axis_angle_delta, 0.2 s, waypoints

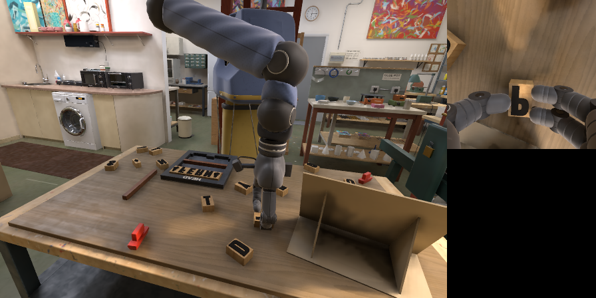R 914 -309 914, 0 0 -100, -95 32 0, 24, tips 0 -25 159, 15 21 160, -15 21 160. Base. Camera 1318 -522 1266, -90 23 -36, 24 97 3

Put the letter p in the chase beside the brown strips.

position: -0.6 -0.3 0.9; rotation: 0.02 0.04 -1.00 2.0; gripper: 0.9; thumb: 0.0 1.2 -0.6; index: 0.0 -0.9 -0.4; middle: 0.0 -0.8 -0.4
base: 0.0 0.0 0.0
